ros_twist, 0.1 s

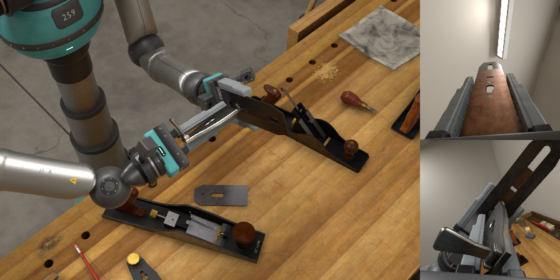R 502 42 395, 15 98 12, 91 -9 -40, 14. L 537 71 415, 81 -19 55, -54 13 83, 52. Camera 927 -350 1080, -46 39 -79, 68 73 -4

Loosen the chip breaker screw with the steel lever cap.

right_twist: {linear: {x: 0.010, y: 0.001, z: -0.001}, angular: {x: -0.39, y: -1.99, z: 0.10}}
right_gripper: {position: 0.000}
left_twist: {linear: {x: 0.025, y: -0.006, z: -0.010}, angular: {x: 0.15, y: 0.88, z: -0.08}}
left_gripper: {position: 0.042}
